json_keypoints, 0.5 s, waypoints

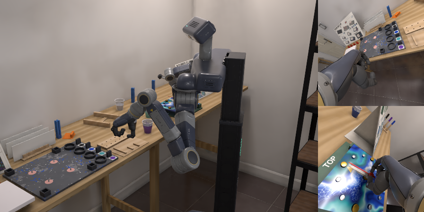R 275 -542 74, 0 0 -100, -42 -91 0, 4, tips 18 33 106, 19 59 108, 7 45 63, -10 42 56, -22 41 51. L 322 380 220, 0 0 -100, -100 0 0, 15, tips 17 -26 107, 17 -68 108, 6 -44 74, -10 -40 66, -21 -39 60. Base. Camera -195 1729 934, 24 -90 -36, -97 -26 0
{"right": {"points": [274.8, -542.1, 194.2, 279.7, -531.0, 74.2, 269.7, -552.8, 74.2], "thumb": [17.8, 33.0, 106.2], "index": [18.7, 59.3, 107.8], "middle": [6.5, 44.7, 63.2], "ring": [-10.3, 41.9, 56.1], "little": [-21.7, 41.2, 51.3]}, "left": {"points": [322.2, 380.1, 340.2, 304.6, 379.7, 220.2, 339.7, 379.8, 220.2], "thumb": [17.5, -25.9, 106.6], "index": [17.1, -68.3, 107.6], "middle": [6.3, -43.6, 73.8], "ring": [-9.5, -40.0, 65.8], "little": [-20.9, -38.8, 59.7]}, "base": [0.0, 0.0, 0.000]}

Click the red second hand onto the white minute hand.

{"right": {"points": [275.4, -541.7, 190.3, 279.4, -532.3, 70.3, 271.1, -550.5, 70.2], "thumb": [18.0, 37.2, 103.7], "index": [19.6, 53.1, 104.8], "middle": [6.5, 44.3, 63.2], "ring": [-10.0, 41.8, 56.4], "little": [-21.0, 40.3, 52.2]}, "left": {"points": [322.1, 380.4, 340.1, 304.5, 380.0, 220.1, 339.6, 380.1, 220.1], "thumb": [17.4, -25.6, 106.6], "middle": [6.3, -43.8, 73.3], "ring": [-9.6, -39.9, 65.7], "little": [-20.6, -38.8, 59.7]}, "base": [-0.1, -0.1, 0.000]}
